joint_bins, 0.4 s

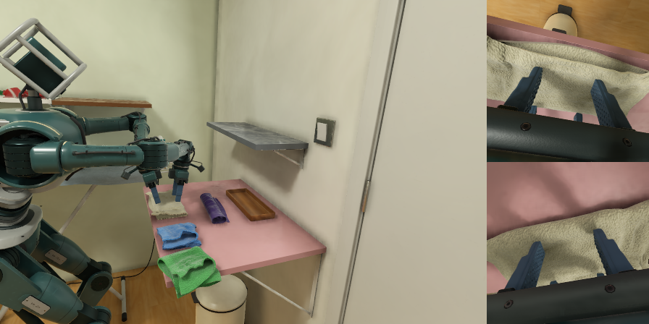R joints 90 7 -98 71 100 -87 -117, 479 7 38, -15 -1 -99, 0 -100 1, 63. L joints 95 17 -103 113 74 -79 98, 398 9 39, 26 0 -97, 1 100 0, 63. Torso joints 329. Base. Camera 269 -1091 490, 41 88 -26, 91 -41 7

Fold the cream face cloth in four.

123 128 126 128 124 132 128 147 122 127 124 127 120 131 131 146 128 128 128 128
